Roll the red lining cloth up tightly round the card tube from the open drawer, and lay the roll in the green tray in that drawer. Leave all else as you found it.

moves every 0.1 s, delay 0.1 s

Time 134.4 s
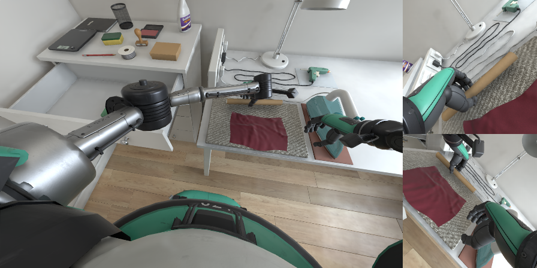C561 R602613302500600500488500599039t515520624i521574625m504574625r488575622l472576609e623558194 L558620353501600507480507402020t516471624i520435625m503437625r487439622l472438609e470562301

R497505486 L504495461500501500500
R499503491 L505499459499502500500
L504500460499502500500
L502503465e499505498
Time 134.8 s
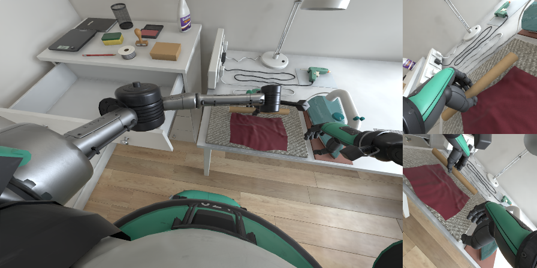C561 R601615297500600500488500599039t515520624i521574625m504574625r488575622l472576609e620560190 L559618336502600507478507403020t516471624i521435625m503437625r487439622l472438609e467565300

L500507470e500504498
L499510475t498485496
L498510479
L498506487
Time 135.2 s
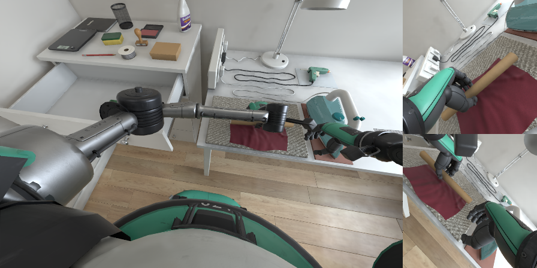C561 R601615297500600500488500599039t515520624i521574625m504574625r488575622l472576609e620560190 L559621323502600507477507403020t515471624i521435625m503437625r487439622l472438609e467568299

L499502496500501500500
hold
hold
L500503500500502500500
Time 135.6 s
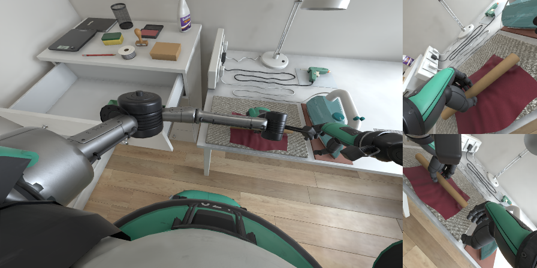C561 R601615297500600500488500599039t515520624i521574625m504574625r488575622l472576609e620560190 L559622321502600507476507403020t515472624i521435625m503437625r487439622l472438609e467568299

L500507500500505500500
L499509500500504500500
L499508500500503500500
L500507500
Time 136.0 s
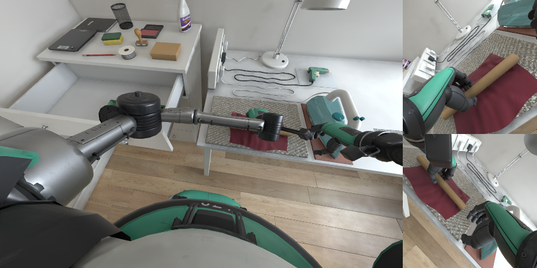C561 R601615297500600500488500599039t515520624i521574625m504574625r488575622l472576609e620560190 L559625321502600507472507404020t515472624i521435625m503437625r487439622l472438609e465569298

L500506500
hold
hold
hold
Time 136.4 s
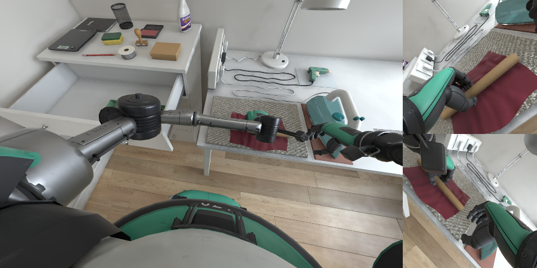C561 R601615297500600500488500599039t515520624i521574625m504574625r488575622l472576609e620560190 L559628321502600507471507405020t515472624i521435625m503437625r487439622l472438609e465570298

R498501500501500500500 Lt499492498i500504499m500502499r500501500
R496502500502500500500 Lt501500500i500501500m500501500r500501500
R496502499503500500500 L500498500t500501500i500499500m500499500r500499500l500499500
R496502499503500501500 L500496500t500501500i500498500m500498500r500498500l500498500
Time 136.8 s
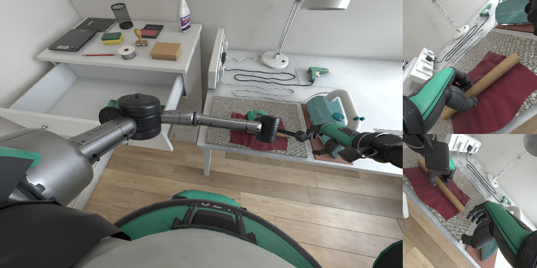C561 R600615297500600502488498599039t515520624i521574625m504574625r488575622l472576609e620561190 L559628321502600507471507405023t515473624i521435625m503437625r487439622l472438609e465570298

R496502500502500501500 L500491500t499501500i500497500m500497500r500497500l500497500
R495502500503500500500 L499486499t500502500i500497500m500497500r500497500l500496500
R492503500504500500500 L498482498t500507500i500493500m500491500r500488500l500488500
R489504499504500500500 L495481496501501499500r501491500e494492506
